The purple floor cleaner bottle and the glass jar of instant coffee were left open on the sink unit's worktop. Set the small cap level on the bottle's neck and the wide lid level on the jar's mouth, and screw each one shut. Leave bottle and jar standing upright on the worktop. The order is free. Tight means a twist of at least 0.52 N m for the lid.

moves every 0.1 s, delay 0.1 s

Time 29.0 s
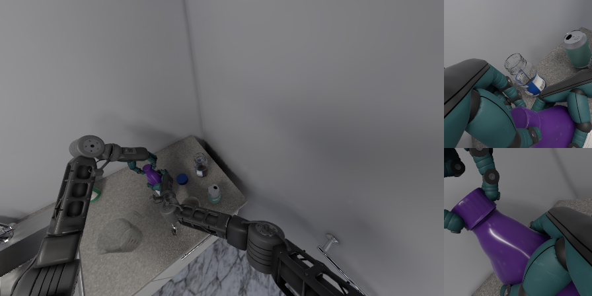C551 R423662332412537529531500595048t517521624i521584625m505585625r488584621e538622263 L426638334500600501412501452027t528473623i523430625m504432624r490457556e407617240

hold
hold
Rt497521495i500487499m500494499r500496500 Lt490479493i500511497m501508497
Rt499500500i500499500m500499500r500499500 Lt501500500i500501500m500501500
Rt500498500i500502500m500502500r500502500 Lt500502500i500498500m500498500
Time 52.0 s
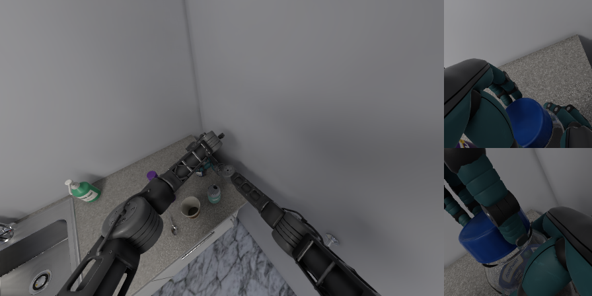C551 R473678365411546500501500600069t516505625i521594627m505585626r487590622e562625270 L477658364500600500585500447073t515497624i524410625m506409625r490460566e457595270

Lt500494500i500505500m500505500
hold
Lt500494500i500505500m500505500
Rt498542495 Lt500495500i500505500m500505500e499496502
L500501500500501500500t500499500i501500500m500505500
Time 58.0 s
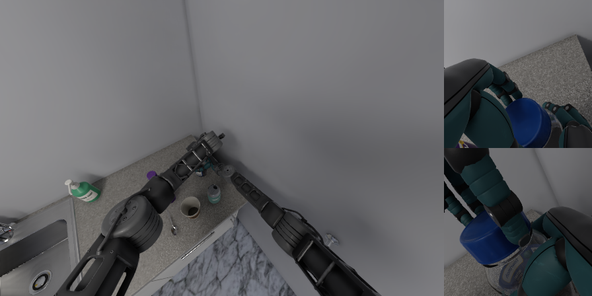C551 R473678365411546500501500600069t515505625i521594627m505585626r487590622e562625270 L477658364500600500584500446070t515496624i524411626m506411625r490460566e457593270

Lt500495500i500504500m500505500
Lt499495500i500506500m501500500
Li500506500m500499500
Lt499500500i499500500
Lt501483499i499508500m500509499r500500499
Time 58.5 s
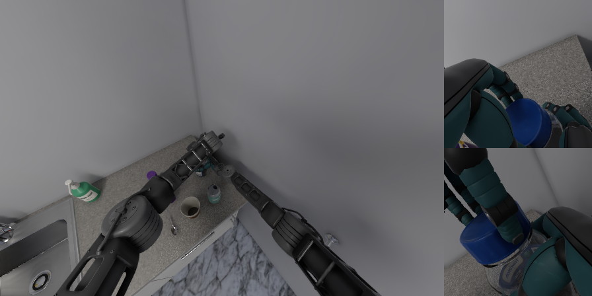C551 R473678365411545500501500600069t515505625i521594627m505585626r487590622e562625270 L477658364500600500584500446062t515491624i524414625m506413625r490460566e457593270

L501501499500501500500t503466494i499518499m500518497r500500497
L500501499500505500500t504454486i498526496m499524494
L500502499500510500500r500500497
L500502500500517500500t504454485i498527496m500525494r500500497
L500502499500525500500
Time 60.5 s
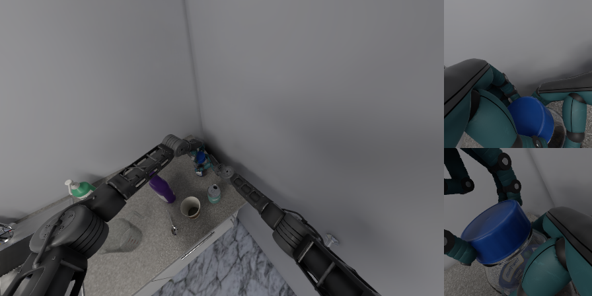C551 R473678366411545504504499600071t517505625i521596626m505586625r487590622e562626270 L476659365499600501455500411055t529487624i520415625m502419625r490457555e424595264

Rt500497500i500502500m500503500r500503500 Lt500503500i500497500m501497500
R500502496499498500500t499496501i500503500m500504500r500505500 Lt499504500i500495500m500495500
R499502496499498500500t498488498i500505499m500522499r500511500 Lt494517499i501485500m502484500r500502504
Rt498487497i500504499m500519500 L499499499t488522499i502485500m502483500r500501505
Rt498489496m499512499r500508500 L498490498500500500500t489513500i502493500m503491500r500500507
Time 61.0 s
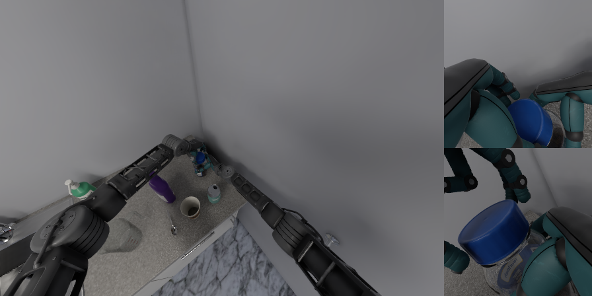C551 R473679365411546501501500600096t516491624i521606624m505605625r487601622e562626270 L477659364500600500452500412089t523505624i521399626m504403626r490459559e424595264

Rt499496499i499501500r500506500 L496478496500499500500t493501500i502503500r500501506
Rt500500501 L493467492500498500500r500501505
R500498500m500499500 L490460487499496500500t499497500
R504489502500500499500 L485458482499494500500t499499500
R507479503501500498500t500503501 L482460478500493500500
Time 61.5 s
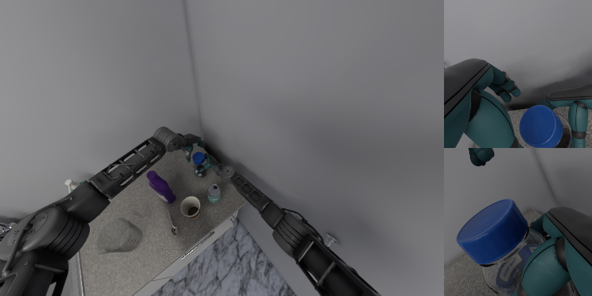C551 R473677365411546501501500600096t515486622i520605624m504606625r487607622e565625271 L472641359500600500458500409088t516505624i523402626m506401626r490459566e412588261

R507479503501500498500 L485471482500495500500e474484488
R506487500499500499500i501501500 L489484488500497500500e484490492
R505489499e516491507 L491491491499497500500
R506489499499500499500e511504497 L493492491499497500500
R505490499e508508493 L493491491500498500500
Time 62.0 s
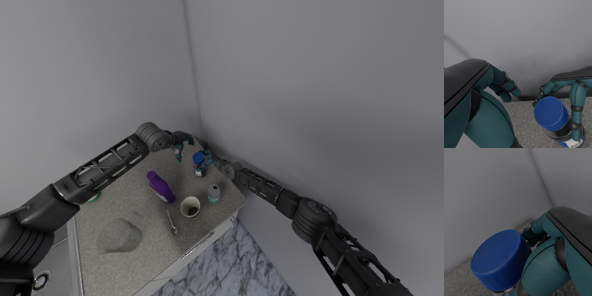C551 R477669365412548500501500600096t515488623i521606624m504606625r487607622e577619277 L466631351500600500465500406088t515505624i523402626m506401626r490459566e403583255

R505488501500501499500t500499500e507506494 L492491491500498500500
R505487501500501498500e507506495 L491491490500497500500
R507476498500501497500e511510491 L484487483500494500500
R510464497500502495500 L476482474499492500500
R508458493500505492500 L471480469499491500500
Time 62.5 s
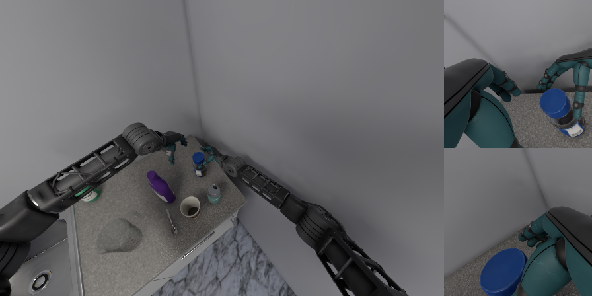C551 R480657364415552502503500600096t515487623i521606624m504606625r487607622e582623273 L458624343500600500474500404088t515505624i523402626m506401626r490459566e394580248

R503456488499509490500 L470481468500491500500
R498460485498511489500 L471483469500491500500
R494466484498511489500 L474485472499492500500
R492473486499510490500 L480487478499493500500
R492479487499509492500 L484490483500495500500e488493481
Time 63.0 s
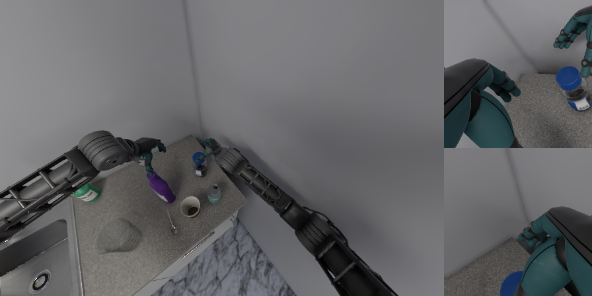C551 R480637358428568516522500598096t515487623i521606624m504606625r487607622e579627270 L444615327500600500489500401088t515505624i523402626m506401626r490459566e382577233

R494487491499505495500 L490494489500497500500e493492489
R497495496499502498500 L496498496e497498495
Le500501500
hold
hold
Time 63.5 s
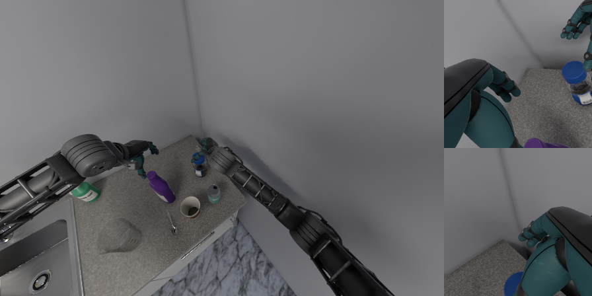C551 R479634355432571519527500596096t515487623i521606624m504606625r487607622e576626271 L441614324500600500492500400088t515505624i523402626m506401626r490459566e380575230

hold
L500500500
hold
L499500500
hold
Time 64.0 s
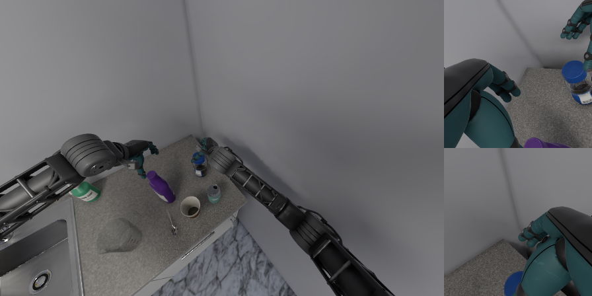C551 R479634355432571519527500596096t515487623i521606624m504606625r487607622e576626271 L441613324500600500492500400088t515505624i523402626m506401626r490459566e380575230

hold
hold
hold
hold
hold
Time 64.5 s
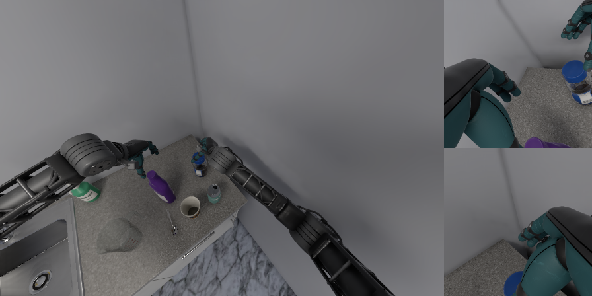C551 R479634355432571519527500596096t515487623i521606624m504606625r487607622e576626271 L441613324500600500492500400088t515505624i523402626m506401626r490459566e380575230

hold
hold
hold
hold
hold
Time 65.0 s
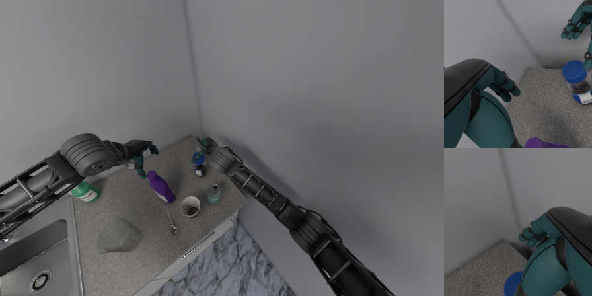C551 R479634355432571519527500596096t515487623i521606624m504606625r487607622e576626271 L441613324500600500492500400088t515505624i523402626m506401626r490459566e380575230

hold
hold
hold
hold
hold
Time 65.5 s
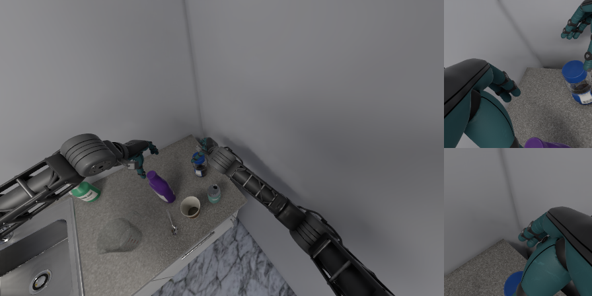C551 R479634355432571519527500596096t515487623i521606624m504606625r487607622e576626271 L441613324500600500492500400088t515505624i523402626m506401626r490459566e380575230

done
